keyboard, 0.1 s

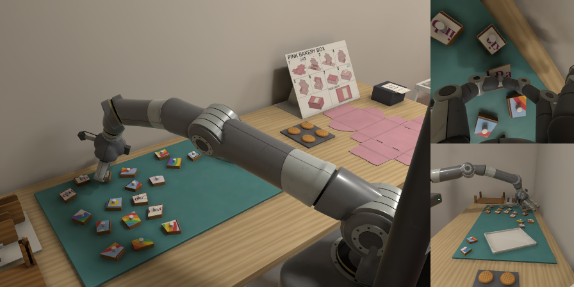R -378 759 1099, -32 92 21, 12 -18 98, 5, tips 0 -18 158, 30 121 160, 0 10 160, -30 121 160. Base. Camera 806, 0 51 86, 100 0 0

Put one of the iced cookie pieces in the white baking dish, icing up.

> d8 r13 w3 e2 x5 index 0 -2 2 ring 0 -2 2
